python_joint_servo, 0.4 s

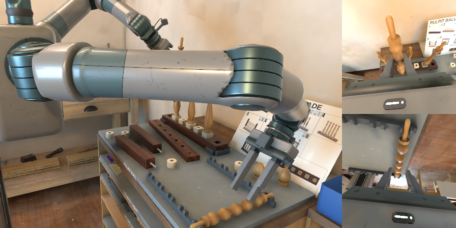R joints 97 50 -118 79 -65 101 25, 514 -440 94, -60 -1 -80, 1 -100 0, 50. L joints 132 33 -125 124 -118 62 99, 670 160 340, 74 0 -67, 0 -100 0, 30. Torso joints 751. Base. Camera 33 -869 497, 48 82 -30, 87 -50 3
right.servo_j([1.685, 0.866, -2.068, 1.375, -1.141, 1.771, 0.429])
right.gripper.move(0.050)
left.servo_j([2.309, 0.584, -2.184, 2.158, -2.052, 1.078, 1.725])
left.gripper.move(0.030)
torso.move(0.751)
base.move(0.000, 0.000, 0.000)

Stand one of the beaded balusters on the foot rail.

right.servo_j([1.685, 0.867, -2.068, 1.377, -1.142, 1.771, 0.430])
left.servo_j([2.142, 0.641, -2.164, 2.131, -2.317, 1.108, 1.768])
left.gripper.move(0.016)
